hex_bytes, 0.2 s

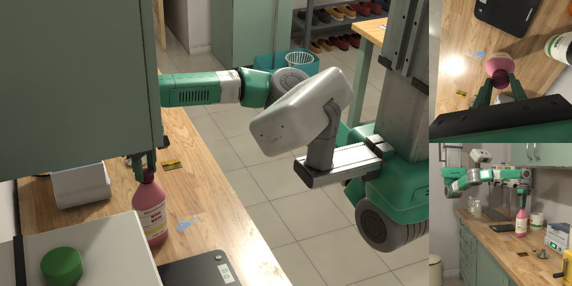R -176 779 986, 0 100 0, -57 0 -82, 36. Base. Camera 1012, 0 57 82, 100 1 0

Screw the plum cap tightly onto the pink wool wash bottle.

8008008007FD802CC0FE5800800800
